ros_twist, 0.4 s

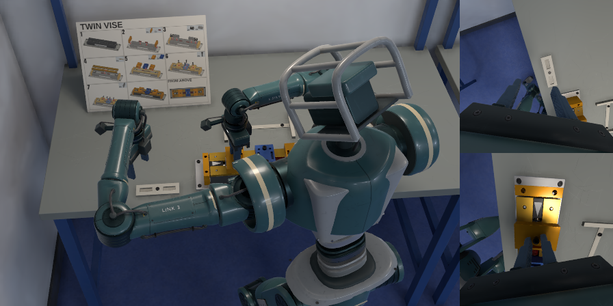R 359 123 93, -1 1 -100, 100 -6 -1, 18. L 363 414 176, 0 0 -100, 66 -75 1, 61. Base. Camera -687 597 1409, 60 -26 -75, -41 -91 -1

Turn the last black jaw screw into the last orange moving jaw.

right_twist: {linear: {x: 0.000, y: 0.000, z: -0.001}, angular: {x: 0.01, y: -0.01, z: 2.26}}
right_gripper: {position: 0.018}
left_twist: {linear: {x: 0.000, y: 0.000, z: 0.000}, angular: {x: 0.00, y: 0.00, z: 0.00}}
left_gripper: {position: 0.061}
cmd_vel: {linear: {x: 0.000, y: 0.000}, angular: {z: 0.000}}
